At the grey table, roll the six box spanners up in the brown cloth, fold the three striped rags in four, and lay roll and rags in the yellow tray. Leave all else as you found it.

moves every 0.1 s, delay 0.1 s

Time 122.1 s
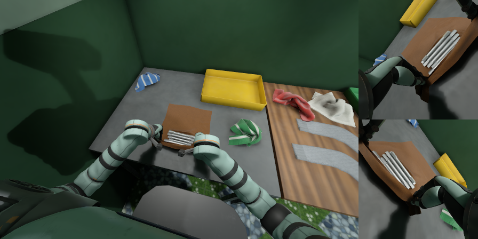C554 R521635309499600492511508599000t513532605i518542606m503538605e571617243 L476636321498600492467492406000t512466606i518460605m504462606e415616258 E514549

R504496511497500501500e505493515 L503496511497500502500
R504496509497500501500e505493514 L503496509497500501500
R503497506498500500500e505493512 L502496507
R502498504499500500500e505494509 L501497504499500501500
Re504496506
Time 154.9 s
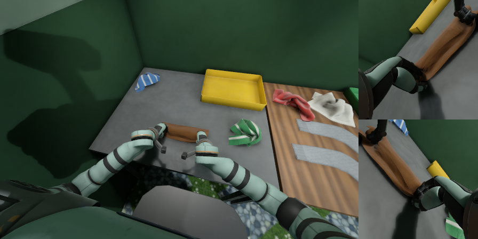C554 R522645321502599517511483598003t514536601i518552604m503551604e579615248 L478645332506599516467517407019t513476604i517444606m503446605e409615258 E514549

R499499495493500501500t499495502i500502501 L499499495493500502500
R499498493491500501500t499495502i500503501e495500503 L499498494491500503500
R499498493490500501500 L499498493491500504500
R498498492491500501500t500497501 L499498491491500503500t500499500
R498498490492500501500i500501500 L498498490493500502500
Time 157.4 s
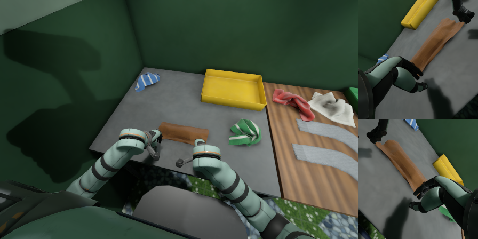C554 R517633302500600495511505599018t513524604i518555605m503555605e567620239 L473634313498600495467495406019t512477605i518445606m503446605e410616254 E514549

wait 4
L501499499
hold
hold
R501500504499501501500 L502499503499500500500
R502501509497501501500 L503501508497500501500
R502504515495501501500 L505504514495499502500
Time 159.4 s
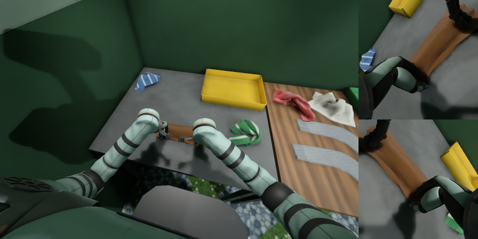C554 R521640316496597476516524596018t513524604i518555605m503555605e573610256 L480640325493597477471476407019t512477605i518445606m503446605e424616268 E514549

R501506500 L501506500
R501504500 L500504500
R500502499 L500502499
R500501499m500500501
hold
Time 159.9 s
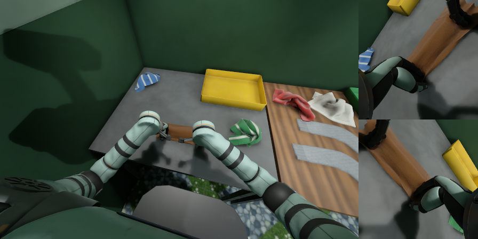C554 R521644316496597476516524596018t513524604i518555605m503555605e574610256 L480644326493597477471476407018t512477605i518446606m503446605e423616267 E514549

hold
R500499498i500500501m501500500 L500500498
R500499496e506497502 L499499496
R499499493e508496503 L498499494
R499500492e507498502 L498500493i500499499
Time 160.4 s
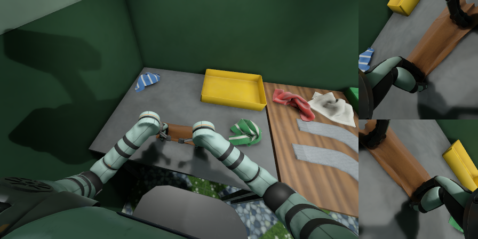C554 R521644316496597476517524596018t513524604i518554605m504554605e575610256 L480644325493597477471476407018t512477605i518446606m503446605e423616267 E514549

R499500491e504500499 L498500492
R499500491m499500500 L498499492
R499500491 L497499492i500499500
R499500491 L497499492
R499500490 L498499492i500499501
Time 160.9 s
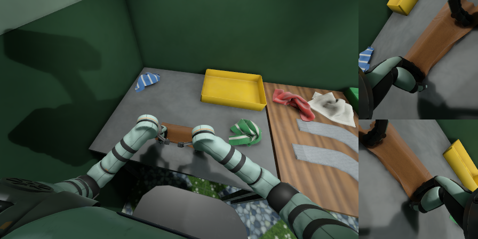C554 R520644311496597477516524596018t513524604i518554606m503554605e577610255 L478644321493597477471476407019t512477605i518445604m503446605e421617263 E514549

R499500490 L498499493
R500500491 L497499493
R499500491i500501500 L497500492
R499500491 L497500492
R499500491 L497500492i499500500
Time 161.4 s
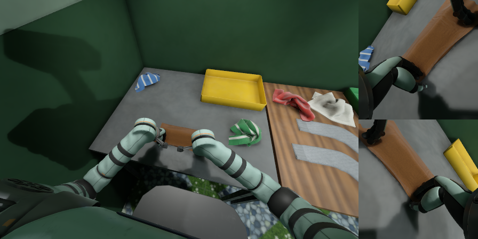C554 R520644308496597477516524596018t513524604i518554606m503554605e577612252 L477644318493597477471476407019t512477605i518445605m503446605e420617260 E514549

R500500493 L498500494
R500500495 L499500496
L499500497i500501500
hold
R501500498i500500499
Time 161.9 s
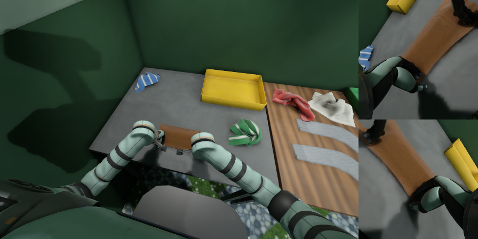C554 R517645307496597476516524596018t513524604i518555606m503554605e575614253 L474645317493597477471476407019t512477605i517445605m503446605e416618259 E514549

Li500500501
hold
hold
R500497499i500500501 L500498499t500502499i500496500m500497500
R500494499 L500495499t500508499i499489500m500491500
R500490498 L500491499t500513500i499482499m500486500
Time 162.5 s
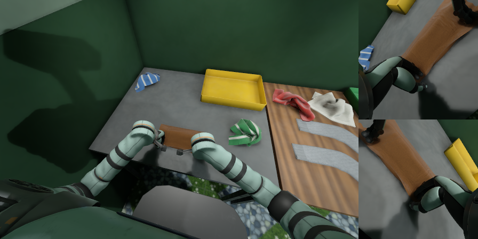C554 R517644306496597476516524596018t513524604i518555605m503554605e575614252 L474644317493597477471476407021t512477605i518444606m503444605e416618259 E514549

R501487498501499500500 L501487499t500517500i500482499m500483500
R505485498502497500500 L503485500501500499500t500518500i501483499m500482500
R509483497504496500500 L505484502502500499500t500519500i501484500m500482500
R515483497507493500500 L509483504504500499500t501517499m500484500
R519483496509490500500e532491498 L512484506506499499500i500493499
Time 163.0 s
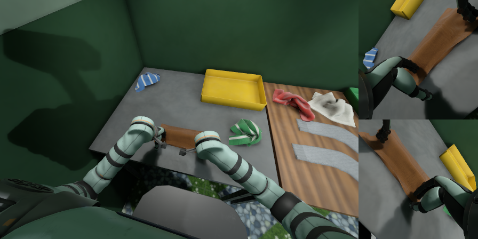C554 R523635304498598483509518598018t513524604i518555605m503554605e581612249 L479636317494598480471480407078t512506605i518414605m503416606e422618261 E514549

R522482496510489500500e537488496 L513485507507499498500i500496499
R524483496510488500500e539486493 L514485507507499498500
R525485497510487500500e542482490 L515486507506499498500m500499500
R526486498509487501500 L516489507505499498500t500501500
R528488499507486501500 L518491507504499499500
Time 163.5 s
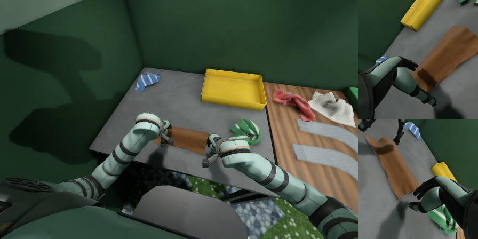C554 R535628303499600500488500599018t513524604i518555605m503554605e599606246 L486629321498600491472491404081t513510603i518411604m503411605e426618264 E514549

R529489500506485502500 L519493508504499499500e513499514
R529489501506485502500 L520494508504499499500
R529490501506485502500 L519494508503499499500
R526491500505486502500 L517494507503499499500
R523491500505487502500 L515495506
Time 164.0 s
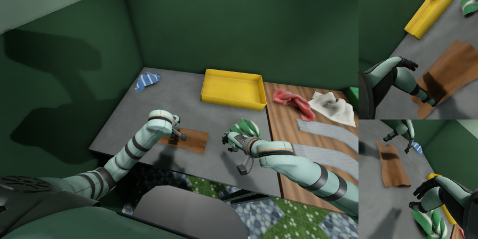C554 R551622304495599511461488591018t513524604i518555605m503554605e620590235 L496626326499600497474497403081t513511603i518411604m503411606e434618270 E514549

R516493500504491502500 L510496504502499499500
R510495500502495501500 L506497502
R504498500501497500500
L500498500
hold
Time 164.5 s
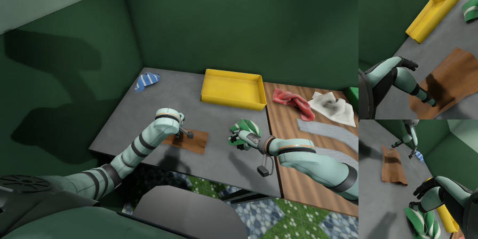C554 R558620305491598515450482585018t513524604i518555605m503554605e628580229 L501625328500600500475500403081t513511603i518411604m503411606e439617273 E514549

R499498499
hold
hold
L498499499
R498499500
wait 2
